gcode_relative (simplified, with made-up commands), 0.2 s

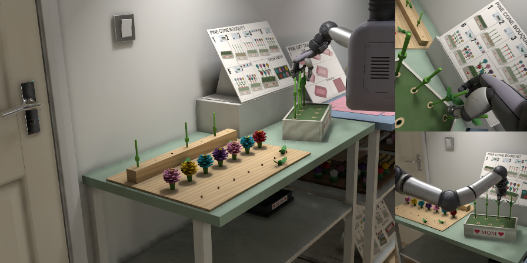R 357 -592 956, -1 2 -100, 100 -3 -1, 22, tips 12 16 104, 12 64 105, 5 37 62, -8 34 55. Base. Camera -15 1337 1311, 37 -89 -27, -93 -38 -5

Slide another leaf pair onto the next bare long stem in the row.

G91 G1 X3.6 Y6.9 Z26.8 A0.1 B0.0 C0.7 S24.7
